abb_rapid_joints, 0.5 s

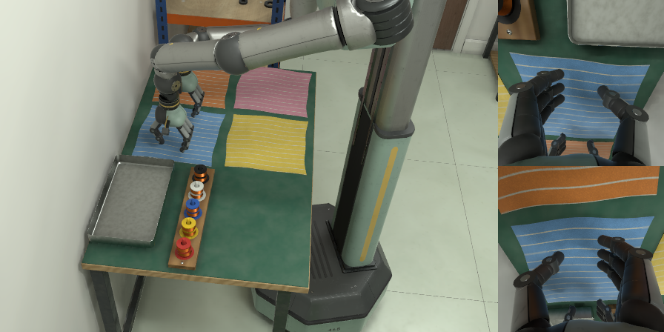R joints 5 -2 5 88 -37 -94 -130, 483 -208 50, 0 0 -100, -95 31 0, 52, tips 0 -36 145, 23 34 147, 0 34 147, -23 34 147. L joints 66 -11 -110 40 -63 -4 -54, 534 -51 49, -1 0 -100, 95 -31 -1, 52, tips 0 36 145, 23 -34 147, 0 -34 147, -23 -34 147. Torso joints 902. Base. Camera 574 1286 1294, -15 -69 -71, -99 17 4
T_ROB_R: MoveAbsJ [5.4,-2.0,4.9,88.1,-36.8,-94.2,-130.1], vmax, fine, tool0;
T_ROB_R: g_MoveTo 52.3;
T_ROB_R: Set_thumb [0.0,-36.2,145.1];
T_ROB_R: Set_index [23.0,33.8,146.7];
T_ROB_R: Set_middle [0.0,33.8,146.7];
T_ROB_R: Set_ring [-23.0,33.8,146.7];
T_ROB_L: MoveAbsJ [66.2,-10.8,-109.6,40.2,-63.1,-4.0,-53.9], vmax, fine, tool0;
T_ROB_L: g_MoveTo 51.8;
T_ROB_L: Set_thumb [0.0,35.5,144.7];
T_ROB_L: Set_index [23.0,-34.0,146.6];
T_ROB_L: Set_middle [0.0,-34.0,146.8];
T_ROB_L: Set_ring [-23.0,-34.1,146.8];
Set_torso [901.7];
Set_base [0.0,0.0,0.0];

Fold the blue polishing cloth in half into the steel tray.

T_ROB_R: MoveAbsJ [5.3,-0.8,4.0,86.3,-36.8,-92.1,-129.8], vmax, fine, tool0;
T_ROB_R: g_MoveTo 52.0;
T_ROB_R: Set_thumb [0.0,-35.9,145.1];
T_ROB_R: Set_index [23.0,33.6,146.8];
T_ROB_R: Set_middle [0.0,33.6,146.8];
T_ROB_R: Set_ring [-23.0,33.6,146.8];
T_ROB_L: MoveAbsJ [64.9,-12.1,-110.7,36.8,-61.9,-3.0,-55.3], vmax, fine, tool0;
T_ROB_L: g_MoveTo 52.1;
T_ROB_L: Set_thumb [0.0,34.8,145.0];
T_ROB_L: Set_index [23.0,-34.2,146.6];
T_ROB_L: Set_middle [0.0,-34.2,146.7];
T_ROB_L: Set_ring [-23.0,-34.2,146.8];
Set_base [-0.2,0.0,0.0];
